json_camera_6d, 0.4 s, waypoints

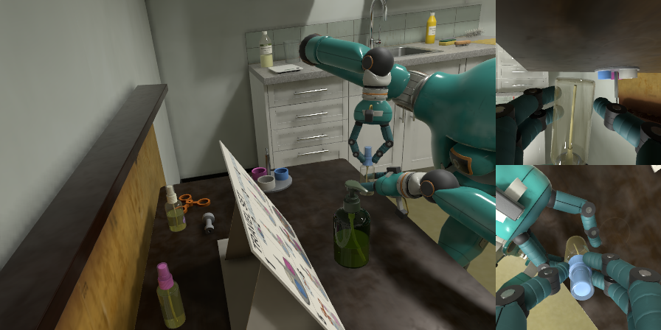R 312 -21 933, 0 96 28, -92 -11 36, 14, tips 0 -17 145, 12 13 145, -12 16 147. L 307 47 961, -37 1 93, -91 19 -37, 32, tips 0 25 145, 12 -26 146, -12 -23 146. Base. Camera 527, -11 -91 -39
{"right": {"position": [0.312, -0.021, 0.933], "rotation": [-0.380, 0.261, -0.887, -0.925, -0.109, 0.364], "gripper": 0.014, "thumb": [0.000, -0.017, 0.145], "index": [0.012, 0.013, 0.145], "middle": [-0.012, 0.016, 0.147]}, "left": {"position": [0.307, 0.047, 0.961], "rotation": [0.177, 0.982, 0.060, -0.911, 0.186, -0.367], "gripper": 0.032, "thumb": [0.000, 0.025, 0.145], "index": [0.012, -0.026, 0.146], "middle": [-0.012, -0.023, 0.146]}, "base": [0.000, 0.000, 0.000]}

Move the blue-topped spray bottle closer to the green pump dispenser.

{"right": {"position": [0.295, -0.017, 0.929], "rotation": [-0.376, 0.304, -0.875, -0.927, -0.118, 0.357], "gripper": 0.000, "thumb": [0.000, -0.001, 0.138], "index": [0.012, 0.003, 0.141], "middle": [-0.012, -0.001, 0.140]}, "left": {"position": [0.294, 0.051, 0.956], "rotation": [0.200, 0.977, 0.069, -0.897, 0.211, -0.389], "gripper": 0.044, "thumb": [0.000, 0.032, 0.145], "index": [0.012, -0.032, 0.146], "middle": [-0.012, -0.031, 0.146]}, "base": [0.000, 0.000, 0.000]}
